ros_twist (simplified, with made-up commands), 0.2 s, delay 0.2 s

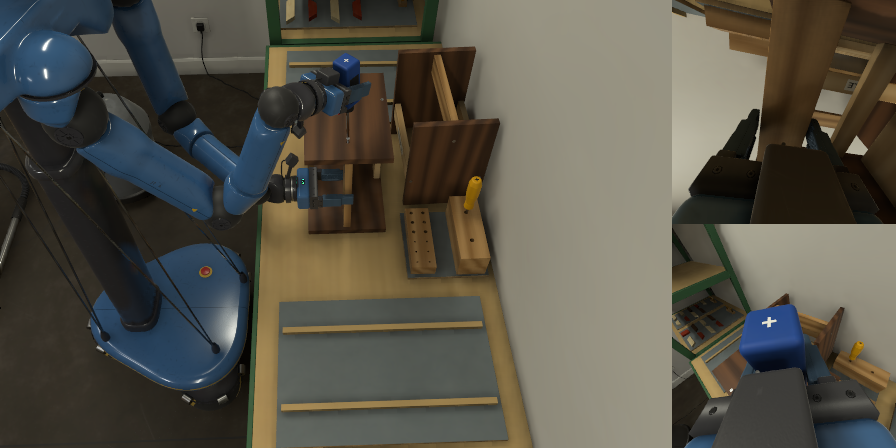R 588 -44 439, 66 67 -33, 72 -70 2, 46. L 578 -77 143, 100 2 0, -2 100 0, 67. Base. Camera 527 -1026 1278, 1 59 -80, 100 -2 0

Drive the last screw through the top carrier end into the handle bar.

right_twist: {linear: {x: 0.003, y: 0.003, z: 0.000}, angular: {x: 0.00, y: 0.00, z: 0.00}}
right_gripper: {position: 0.037}
left_twist: {linear: {x: 0.000, y: 0.002, z: 0.001}, angular: {x: 0.00, y: 0.00, z: 0.00}}
left_gripper: {position: 0.048}
cmd_vel: {linear: {x: 0.000, y: 0.000}, angular: {z: 0.00}}
